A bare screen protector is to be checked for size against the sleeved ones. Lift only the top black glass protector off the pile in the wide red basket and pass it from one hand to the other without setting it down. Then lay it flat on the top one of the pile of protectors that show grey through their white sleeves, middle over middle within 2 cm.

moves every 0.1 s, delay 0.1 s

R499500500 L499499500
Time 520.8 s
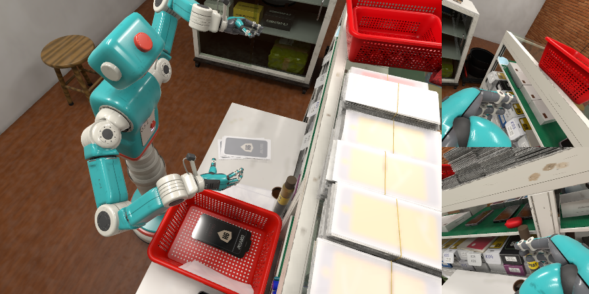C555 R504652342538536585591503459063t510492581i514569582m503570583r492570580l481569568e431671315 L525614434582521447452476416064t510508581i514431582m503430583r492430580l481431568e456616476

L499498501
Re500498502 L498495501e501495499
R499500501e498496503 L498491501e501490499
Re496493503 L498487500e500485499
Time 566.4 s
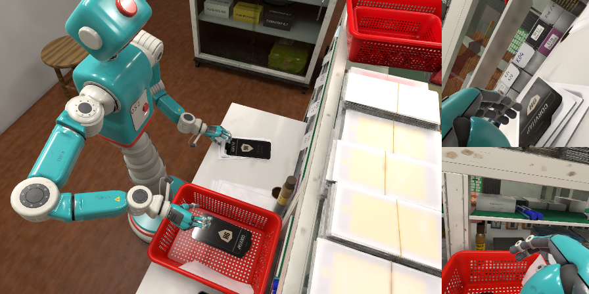C555 R488668316569563536560478423047t510503582i516560583m504560582r493527544l486526540e404632310 L503713406555583492419556517038t510494582i514446583m503446583r492445580l482445573e432679448

L499488502500500504500
L499476505501500508500
L501470513501500509500
L505469523501500509500
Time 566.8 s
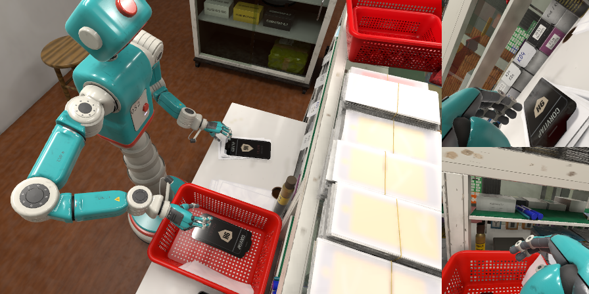C555 R488668316569563536560478423047t510503582i516560583m504560582r493527544l486526540e404632310 L503706407549587493415550517038t510493582i514446583m503446583r492445580l482445573e433679451

L509471532501500509500
L511473537501500508500
L512474538501500507500e522474538
L511476535500500506500e521471535
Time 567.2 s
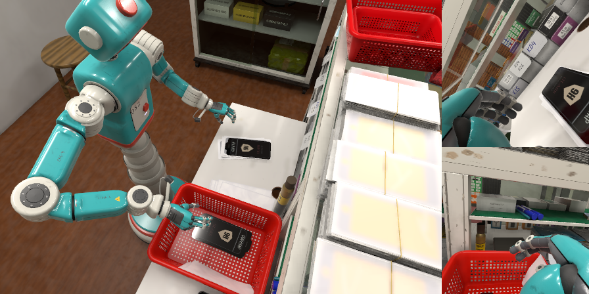C555 R488667316569563536560478423047t510503582i516560583m504560582r493527544l486526540e404632310 L506695420538592494410539518038t510493582i514446583m503446583r492445580l482445573e440673464

L508481526500500505500
L505487517500500503500
L502493509
hold
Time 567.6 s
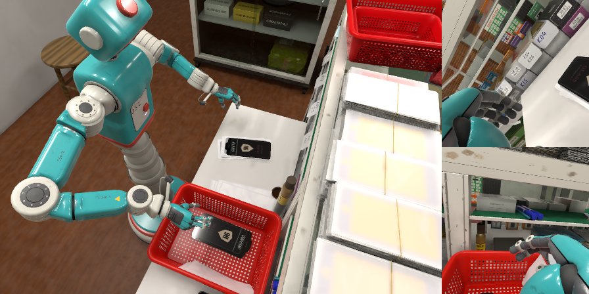C555 R488667316569563536560478423047t510503582i516560583m504560582r493527544l486526540e404632310 L510688430533594494407533518038t510493582i514446583m503446583r492445580l482445573e446663476

L499499501500500500500
hold
hold
hold
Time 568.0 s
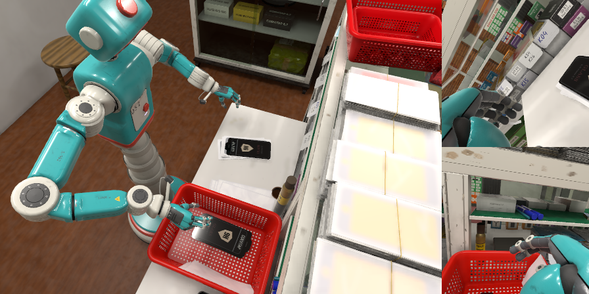C555 R488667316569563536560478423047t510503582i516560583m504560582r493527544l486526540e404632310 L510688430532594494407533518038t510493582i514446583m503446583r492445580l482445573e446662477

hold
hold
hold
hold
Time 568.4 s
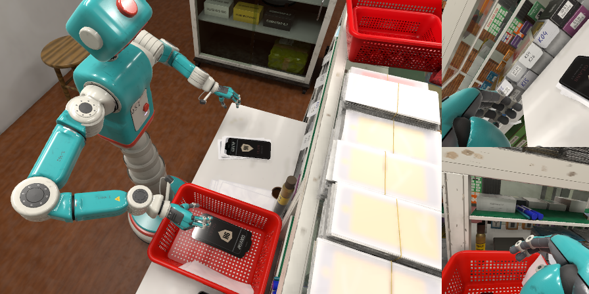C555 R488667316569563536560478423047t510503582i516560583m504560582r493527544l486526540e404632310 L510688430533594494407533518038t510493582i514446583m503446583r492445580l482445573e446662477

done
